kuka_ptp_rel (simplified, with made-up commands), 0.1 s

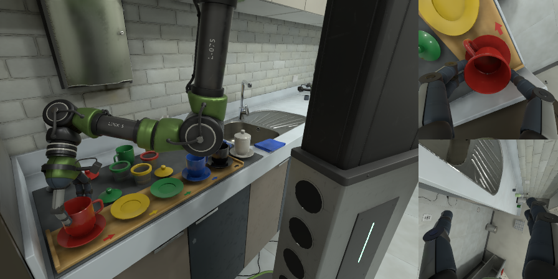R joints 34 -15 132 0 -98 0, 425 -455 253, 70 -48 -52, 43 -30 85, 126, tips 0 -75 146, 12 74 147, -12 74 147. L joints 62 0 101 -41 -105 -89, 187 578 109, -1 0 -100, -95 30 1, 67, tips 0 42 145, 12 -42 146, -12 -43 146. Torso joints 799. Base. Camera -343 418 482, 85 -35 -39, -39 -92 -1

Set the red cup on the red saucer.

L: PTP_REL {A1 0.03, A2 -0.02, A3 -0.09, A4 0.02, A5 0.11, A6 0.05}
L: GRIP(53.3)
L: SET_thumb({thumb_x 0.0, thumb_y 7.6, thumb_z 0.5})
L: SET_index({index_x 0.0, index_y -6.0, index_z 0.5})
L: SET_middle({middle_x 0.0, middle_y -6.5, middle_z 0.5})
